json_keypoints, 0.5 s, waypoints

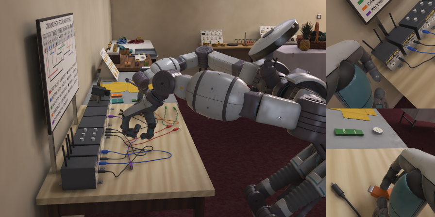R 740 -634 39, 19 -15 -97, -60 -80 0, 5, tips 24 39 132, 27 74 135, 9 54 79. L 782 377 231, 0 0 -100, -93 37 0, 5, tips 24 -40 133, 26 -77 135, 9 -54 92. Base. Camera 791 1507 702, -8 -95 -30, -100 9 0
{"right": {"points": [716.8, -615.9, 155.4, 747.8, -624.0, 39.1, 732.5, -644.2, 39.2], "thumb": [23.7, 38.7, 132.3], "index": [26.7, 74.4, 134.7], "middle": [8.9, 54.5, 79.5]}, "left": {"points": [781.6, 377.0, 351.2, 770.3, 381.4, 231.1, 793.8, 372.0, 231.2], "thumb": [24.3, -39.9, 132.8], "index": [26.3, -77.0, 135.3], "middle": [9.0, -54.1, 92.3]}, "base": [0.0, 0.0, 0.000]}

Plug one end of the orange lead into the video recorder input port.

{"right": {"points": [726.5, -587.2, 204.9, 758.1, -596.6, 89.0, 747.4, -613.6, 89.2], "thumb": [25.4, 47.0, 129.2], "index": [28.1, 66.5, 130.7], "middle": [8.9, 56.2, 78.6]}, "left": {"points": [781.4, 376.7, 351.0, 769.8, 381.2, 230.9, 793.8, 371.7, 231.0], "thumb": [24.1, -39.5, 133.3], "index": [25.6, -77.2, 135.3], "middle": [8.9, -54.9, 91.6]}, "base": [-0.1, 0.3, 0.000]}
